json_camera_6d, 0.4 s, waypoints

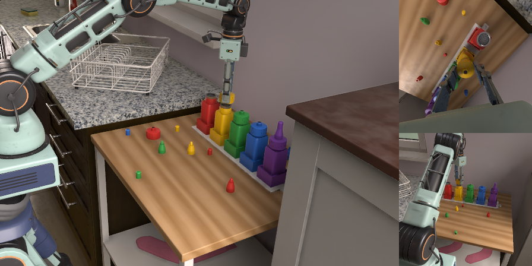R 88 -127 1400, -5 89 45, 17 -44 88, 46. Base. Camera 700, 5 -89 -46
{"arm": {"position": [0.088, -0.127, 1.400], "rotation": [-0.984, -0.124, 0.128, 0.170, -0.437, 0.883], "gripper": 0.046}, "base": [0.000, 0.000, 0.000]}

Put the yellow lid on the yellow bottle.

{"arm": {"position": [0.087, -0.122, 1.403], "rotation": [-0.985, -0.116, 0.127, 0.165, -0.444, 0.881], "gripper": 0.045}, "base": [0.000, 0.000, 0.000]}
